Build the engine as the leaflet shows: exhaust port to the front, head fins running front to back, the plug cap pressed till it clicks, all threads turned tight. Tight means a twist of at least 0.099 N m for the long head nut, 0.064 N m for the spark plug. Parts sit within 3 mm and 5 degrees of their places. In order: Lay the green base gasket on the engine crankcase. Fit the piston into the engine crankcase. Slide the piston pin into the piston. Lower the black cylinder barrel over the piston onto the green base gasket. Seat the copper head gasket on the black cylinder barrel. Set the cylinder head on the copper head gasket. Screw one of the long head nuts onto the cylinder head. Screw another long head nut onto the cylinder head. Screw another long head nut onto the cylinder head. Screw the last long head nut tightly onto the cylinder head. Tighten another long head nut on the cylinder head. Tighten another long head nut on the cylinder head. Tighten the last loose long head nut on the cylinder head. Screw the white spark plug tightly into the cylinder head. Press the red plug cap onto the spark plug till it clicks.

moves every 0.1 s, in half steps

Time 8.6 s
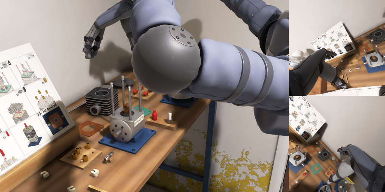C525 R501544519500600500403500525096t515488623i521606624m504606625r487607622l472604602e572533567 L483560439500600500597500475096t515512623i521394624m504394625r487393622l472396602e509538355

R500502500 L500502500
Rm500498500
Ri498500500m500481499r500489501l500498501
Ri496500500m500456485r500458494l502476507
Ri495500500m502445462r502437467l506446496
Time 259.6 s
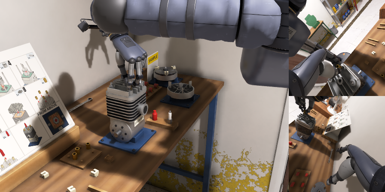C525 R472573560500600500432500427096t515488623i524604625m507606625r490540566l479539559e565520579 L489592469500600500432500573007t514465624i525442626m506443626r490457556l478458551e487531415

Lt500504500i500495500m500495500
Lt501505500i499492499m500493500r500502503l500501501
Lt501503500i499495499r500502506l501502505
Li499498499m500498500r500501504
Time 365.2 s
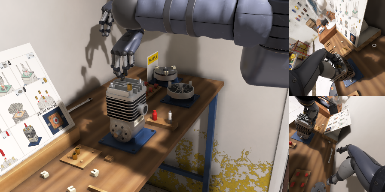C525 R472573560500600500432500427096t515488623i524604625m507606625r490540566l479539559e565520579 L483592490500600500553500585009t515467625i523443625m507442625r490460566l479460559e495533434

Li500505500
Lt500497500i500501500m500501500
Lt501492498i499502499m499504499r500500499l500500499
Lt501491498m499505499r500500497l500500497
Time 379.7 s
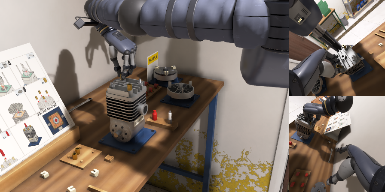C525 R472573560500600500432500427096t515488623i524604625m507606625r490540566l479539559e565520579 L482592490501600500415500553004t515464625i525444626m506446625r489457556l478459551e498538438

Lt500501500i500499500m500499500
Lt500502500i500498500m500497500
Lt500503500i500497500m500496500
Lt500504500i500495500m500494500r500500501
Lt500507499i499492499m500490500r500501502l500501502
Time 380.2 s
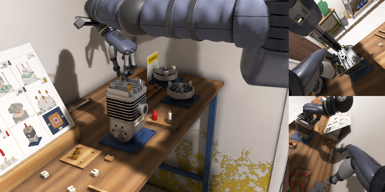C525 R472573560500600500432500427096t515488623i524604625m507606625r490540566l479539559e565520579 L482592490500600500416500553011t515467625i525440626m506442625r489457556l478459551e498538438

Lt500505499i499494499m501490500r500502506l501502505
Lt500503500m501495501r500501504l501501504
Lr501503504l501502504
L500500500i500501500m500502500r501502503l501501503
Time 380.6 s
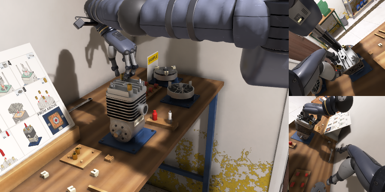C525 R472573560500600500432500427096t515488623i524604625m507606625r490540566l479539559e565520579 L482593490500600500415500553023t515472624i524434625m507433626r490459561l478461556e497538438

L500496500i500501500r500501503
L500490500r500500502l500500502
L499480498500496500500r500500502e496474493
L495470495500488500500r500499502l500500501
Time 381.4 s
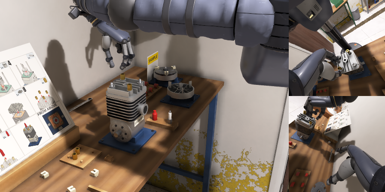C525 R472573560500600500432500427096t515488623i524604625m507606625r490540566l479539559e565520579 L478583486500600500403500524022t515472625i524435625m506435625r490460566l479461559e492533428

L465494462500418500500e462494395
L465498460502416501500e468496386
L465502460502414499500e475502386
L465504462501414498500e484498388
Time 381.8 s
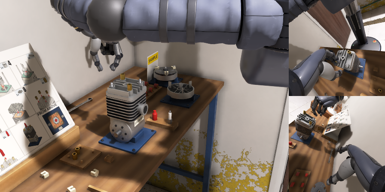C525 R472573560500600500432500427096t515488623i524604625m507606625r490540566l479539559e565520579 L471582478499600500407499463022t515472625i524435625m506435625r490460566l479461559e485533405

L465508462500416500500e494496391
L465508462500416500500e501494395
L465516460500414500500e508492399
L465526462500416500500e515490407
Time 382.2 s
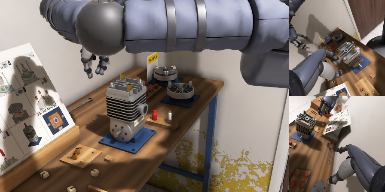C525 R472573560500600500432500427096t515488623i524604625m507606625r490540566l479539559e565520579 L463584469500600499448499415022t515472625i524435625m506435625r490460566l479461559e485533382

L466542464502418501500e515494421
L468558466502422501500e518492434
L471576468500428500500
L471588469500430500500
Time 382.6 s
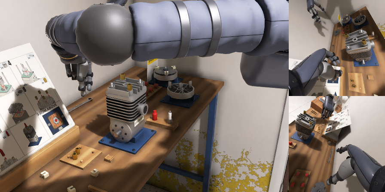C525 R472574560500600500432500427096t515488623i524604625m507606625r490540566l479539559e565521579 L456596462500600499503499400022t515472625i524435625m506435625r490460566l479461559e488532368

L470596471500432500500
L474598472500438500500
L480590476500446500500
L482574481502454501500
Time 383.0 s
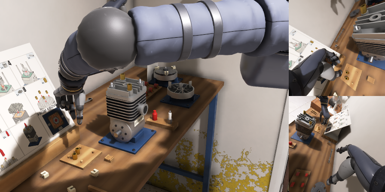C525 R472573560500600500432500427096t515488623i524604625m507606625r490540566l479539559e565521579 L451616455501600499547499412022t515472625i524435625m506435625r490460566l479461559e488534367

L487552488501466502500
L490534491499480502500e499512504
L495516497499490502500
hold
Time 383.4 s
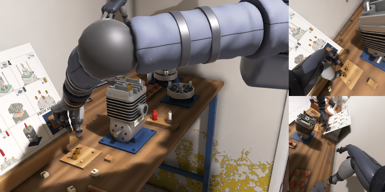C525 R472574560500600500432500427096t515488623i524604625m507606625r490540566l479539559e565521579 L448623454500600500562500421022t515472625i524435625m506435625r490460566l479461559e488538368

L500502500
hold
hold
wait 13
L500508500
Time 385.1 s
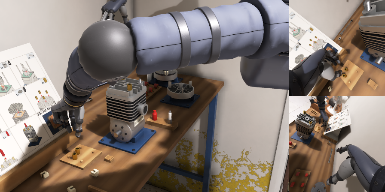C525 R472573560500600500432500427096t515488623i524604625m507606625r490540566l479539559e565521579 L448623454500600500562500421022t515472625i524435625m506435625r490460566l479461559e488538368

L502514501
L502524501499500498500
L502532501
L502542499500498500500
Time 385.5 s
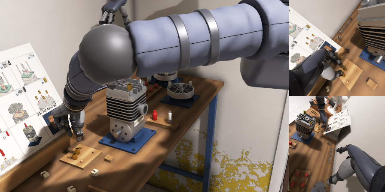C525 R472573560500600500432500427096t515488623i524604625m507606625r490540566l479539559e565521579 L449628454501600499562499422022t515472625i524435625m506435625r490460566l479461559e488541370

L500544500
L500542500
L500536500500500500500
L500528500
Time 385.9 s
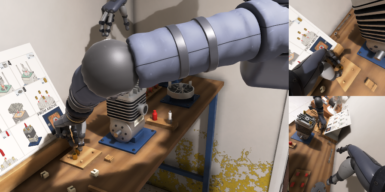C525 R472573560500600500432500427096t515488623i524604625m507606625r490540566l479539559e565521579 L449636454501600500563499422022t515472625i524435625m506435625r490460566l479461559e488547371

L500522500
L500516500
L501510498
L500506500
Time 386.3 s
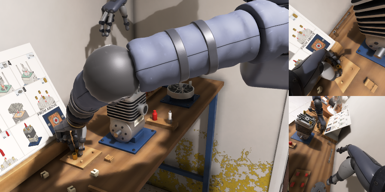C525 R472573560500600500432500427096t515488623i524604625m507606625r490540566l479539559e565521579 L448639453500600500563499422022t515472625i524435625m506435625r490460566l479461559e489549372

hold
hold
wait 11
Lt500494500i500504500m500505500
hold
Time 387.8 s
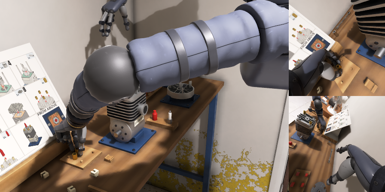C525 R472573560500600500432500427096t515488623i524604625m507606625r490540566l479539559e565521579 L448640454500600500563499422020t515471625i524436625m506436625r490460566l479461559e489549372

Lt500494500i500504500m500505500
Lt500495500i500504500m500505500
Lt500495500i500504500m500505500
Lt500495500i500504500m500505500
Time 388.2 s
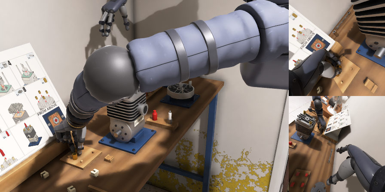C525 R472573560500600500432500427096t515488623i524604625m507606625r490540566l479539559e565521579 L448640454500600500563499422008t515465625i524441625m506442626r490460566l479461559e489549372

Lt500497499i500501500m500501499
Lt501493497i499502499m500502498r500500499l500499499
Lt501490496i499504498m499503497r500500497l501500497
Lt501491497l501499497
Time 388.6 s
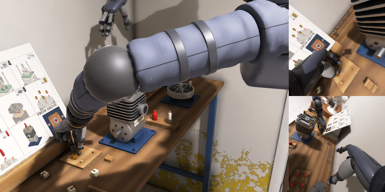C525 R472573560500600500432500427096t515488623i524604625m507606625r490540566l479539559e565521579 L448640454500600500563499422006t515463624i524441625m506443625r490460565l479461558e489549372

Li499505499m500504499r500500497
Li499505499r500500497l501500498
Lr500500497l500500498
Lr500500497l500500498
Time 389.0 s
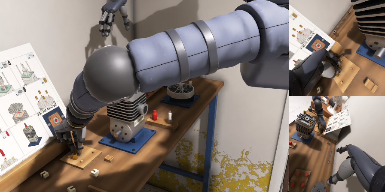C525 R472573560500600500432500427096t515488623i524604625m507606625r490540566l479539559e565521579 L448640454500600500563499422005t516463624i524442626m506444625r490460561l479461555e489549372

hold
L501498498t500492498r500499497l500499498
L501494498
L500486500
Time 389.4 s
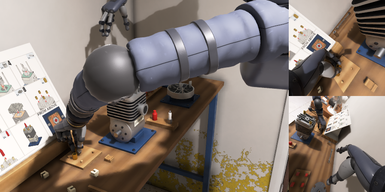C525 R472573560500600500432500427096t515488623i524604625m507606625r490540566l479539559e565521579 L448638453500600500563499422005t515463624i524442626m506443625r491459558l479459552e489549372

L501476502r499499499l500499499
L505458503500494500500e499468489
L512442507500488500500
L520426511500482500500r500499499l500499499
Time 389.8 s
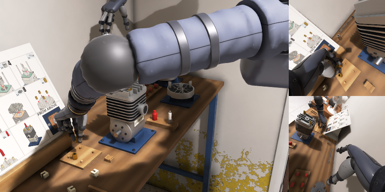C525 R472573560500600500432500427096t515488623i524604625m507606625r490540566l479539559e565520579 L450628455501600500567499426005t515463624i524442626m506443625r490458557l478459552e489544369

L529416516500474500500
L534406519500468500500e498458493
L537404522500464500500e495450505
L539402525499462498500
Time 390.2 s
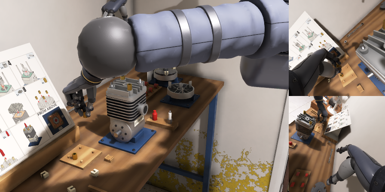C525 R472573560500600500432500427096t515488623i524604625m507606625r490540566l479539559e565521579 L457607459500600500583500445005t515463624i524442626m506443625r490458556l478458551e488537368

L541402525499462498500
L543406526498460499500
L546412529498456499500e489446557
L553428533499448498500e488452575
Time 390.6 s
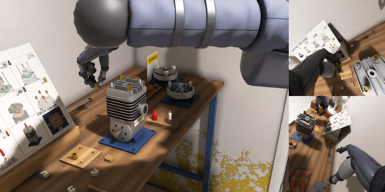C525 R472573560500600500432500427096t515488623i524604625m507606625r490540566l479539559e565520579 L467587464500600500597500474005t515463624i524442626m506443625r490458556l478458551e486527376

L562446537499440498500e490460592
L570468541498434499500e493476612
L573486544498430499500e503472627
L576506547499428498500e516458633
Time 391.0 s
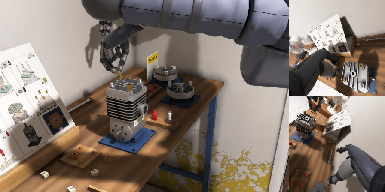C525 R472574560500600500432500427096t515488623i524604625m507606625r490540566l479539559e565520579 L482580473501600501597499523005t515463624i524442626m506443625r490458556l478458551e485521398

L575516545499428498500e529458632
L566522540500436500500e529484609
L555524533500446500500e520530582
L538522521501462498500e509548550
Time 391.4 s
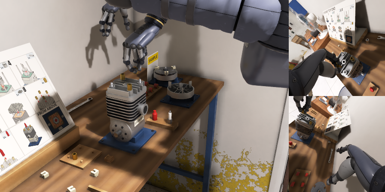C525 R473573560500600500432500427096t515488623i524604625m507606625r490540566l479539559e565520579 L495584481501600501578499563005t515463624i524442626m506443625r490458556l478458551e490519422

L522516512501476498500e507530529
L509510505e505510514
hold
L502502501500500500500
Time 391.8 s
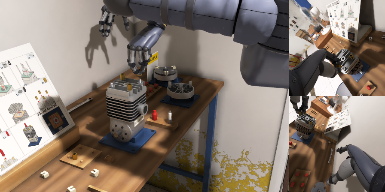C525 R472573560500600500432500427096t515488623i524604625m507606625r490540566l479539559e565520579 L497586482501600501573499568005t515463624i524442626m506443625r490458556l478458551e491524425

hold
hold
Lt499493498i498506498r500499500
hold
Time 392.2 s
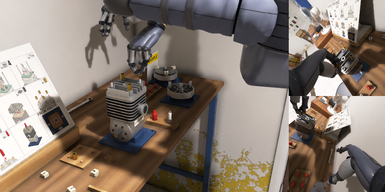C525 R472573560500600500432500427096t515488623i524604625m507606625r490540566l479539559e565520579 L497586482501600501573499568005t515463625i524442626m506444625r490457556l478458551e491524426

hold
hold
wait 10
L500502500499500502500
L500504500
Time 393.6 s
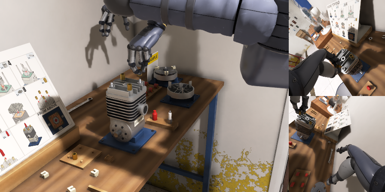C525 R472573560500600500432500427096t515488623i524604625m507606625r490540566l479539559e565520579 L497586482500600501573499568005t515463625i523442625m506444625r490457556l478458551e491524426

L500508500497500503500
L501512502
L501516502497500503500
L500518500
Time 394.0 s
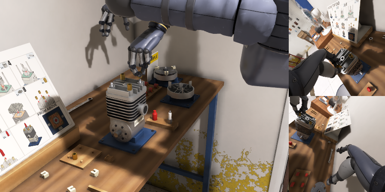C525 R472573560500600500432500427096t515488623i524604625m507606625r490540566l479539559e565520579 L497588483498600499573502568005t515463625i523442625m506444625r490457556l478458551e492525428

L501516498
L500514500
L500510500t501492498i499505498
L500508500e499514502
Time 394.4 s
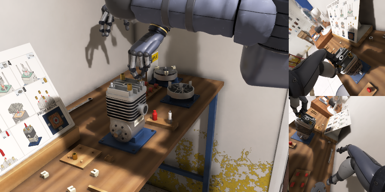C525 R472573560500600500432500427096t515488623i524604625m507606625r490540566l479539559e565520579 L497591483498600499573503568005t515463625i523442625m506444625r490457556l478458551e492527428

L500506500e498518499
L500506500e499510498
L498504499e500502500
hold
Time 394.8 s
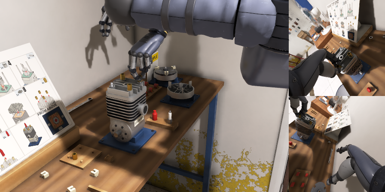C525 R472573560500600500432500427096t515488623i524604625m507606625r490540566l479539559e565520579 L497591483498600499573502568005t515463625i524442625m506444625r490457556l478458551e491530428

hold
hold
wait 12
L499504498500546500500t501488496i499506498m500504498e487500470
L499504498500594500500m500505498
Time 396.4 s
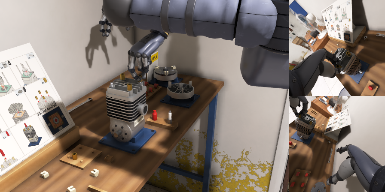C525 R473574560500600500432500427096t515488623i524604625m507606625r490540566l479539559e565521579 L497591483498600499587502550005t515463625i524443625m506444625r490457556l478458551e491530425

L499504498500614500500t501487495
L499504496500616500500
L499504498500618500500e480466397
L497504497500618500500
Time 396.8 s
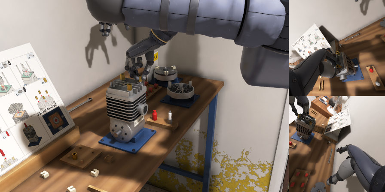C525 R472573560500600500432500427096t515488623i524604625m507606625r490540566l479539559e565520579 L497591482498600501595502467005t515463624i524443625m506444625r490457556l478458551e486524407

L497504497500618500500e493478380
L499504498500614500500
L499502498502600501500e508478417
L499504498502584499500
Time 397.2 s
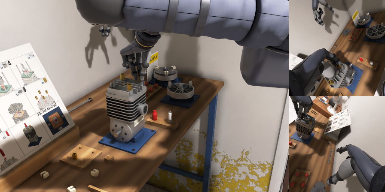C525 R472573560500600500432500427096t515488623i524604625m507606625r490540566l479539559e565520579 L497591482499600502545502410004t516463624i524442625m507444625r490457556l478458551e485521386

L499504498500576500500
L499504498500568500500t500488496i498507497
L498504499502558499500
L498502499502552499500
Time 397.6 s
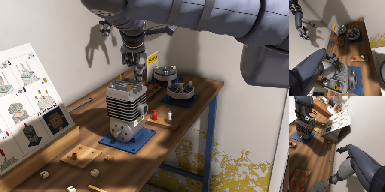C525 R472573560500600500432500427096t515488623i524604625m507606625r490540566l479539559e565520579 L496591482500600502499502400004t516462624i524442625m506444625r490457556l478458551e487516383

L498502499500552500500e492552490
L498502501500560500500e489596487
L498504499500570500500e491598504
L498504499502578501500
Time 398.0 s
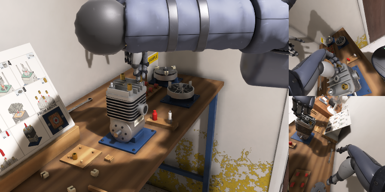C525 R472573560500600500432500427096t515488623i524604625m507606625r490540566l479539559e565520579 L496591482501600502454502411004t516462624i524441625m506444625r490457556l478458551e485532382

L498504501500590500500t499490497
L498504501500604500500
L499504502499612502500e502510602
L499504502499616502500
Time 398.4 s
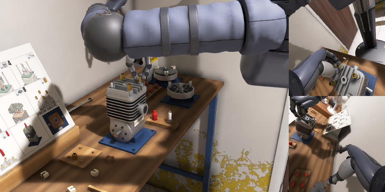C525 R472573560500600500432500427096t515488623i524604625m507606625r490540566l479539559e565520579 L496591482503600501405503468005t516462624i524441625m506444625r490457556l478458551e485540398

L499504502499616502500e517488616
L500504500500616500500
L500504500499616502500e529480601
L500504500499616502500t498489496
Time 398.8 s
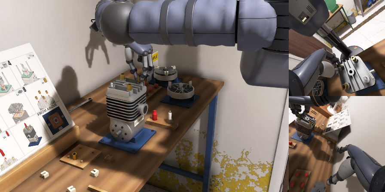C525 R472573560500600500432500427096t515488623i524604625m507606625r490540566l479539559e565520579 L496592483503600499414503552004t516462624i524442625m506444625r490457556l478458551e489539422

L500502500499586502500
L498502499498538501500
hold
L499502498499500502500
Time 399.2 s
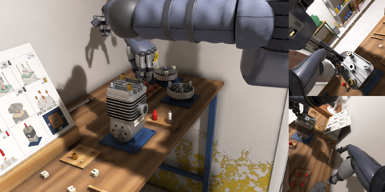C525 R472573560500600500432500427096t515488623i524604625m507606625r490540566l479539559e565520579 L496592483502600498432503573004t515462624i524442625m506444625r490457556l478458551e492537429

hold
hold
hold
Lt499492497i499506498m500504498
hold
